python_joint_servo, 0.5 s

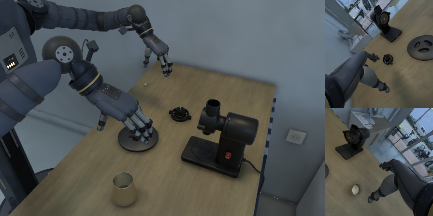R joints 77 53 -54 108 -119 92 -134, 568 -252 287, 0 0 -100, 100 0 0, 96, tips 15 -12 123, 21 106 124, 4 106 125, -13 107 122, -28 104 102. L joints 55 52 -44 109 63 -77 18, 555 229 185, -1 1 -100, -90 43 1, 94, tips 15 7 125, 24 -101 126, 6 -102 126, -10 -40 66, -21 -39 59. Torso joints 730. Base. Camera 730 -697 717, -12 78 -61, 99 17 1
right.servo_j([1.345, 0.917, -0.950, 1.885, -2.072, 1.600, -2.344])
right.gripper.move(0.096)
right.move_thumb(0.015, -0.012, 0.123)
right.move_index(0.021, 0.106, 0.124)
right.move_middle(0.004, 0.106, 0.125)
right.move_ring(-0.013, 0.107, 0.122)
right.move_little(-0.028, 0.104, 0.102)
left.servo_j([0.954, 0.914, -0.762, 1.904, 1.098, -1.350, 0.322])
left.gripper.move(0.094)
left.move_thumb(0.015, 0.007, 0.125)
left.move_index(0.024, -0.101, 0.126)
left.move_middle(0.006, -0.102, 0.126)
left.move_ring(-0.010, -0.040, 0.066)
left.move_little(-0.021, -0.039, 0.059)
torso.move(0.730)
base.move(0.000, 0.000, 0.000)

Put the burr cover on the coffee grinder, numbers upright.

right.servo_j([1.345, 0.918, -0.950, 1.884, -2.071, 1.600, -2.345])
left.servo_j([0.990, 0.644, -0.849, 1.405, 1.236, -1.181, -0.303])
left.gripper.move(0.093)
left.move_index(0.024, -0.101, 0.125)
left.move_ring(-0.010, -0.041, 0.067)
